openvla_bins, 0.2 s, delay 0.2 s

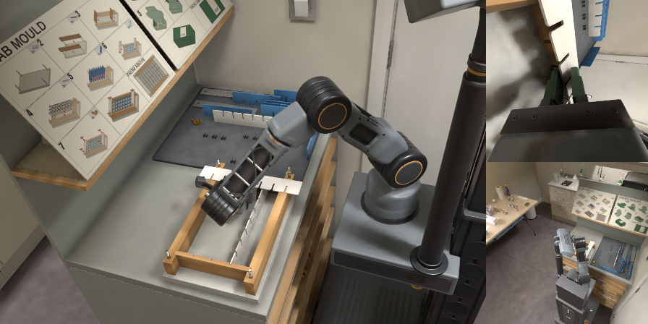R 10 62 1265, 34 -24 91, 6 -96 -27, 17. Base. Camera 968, -10 -74 -67

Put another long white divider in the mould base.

128 128 128 128 128 128 0 128 128 128
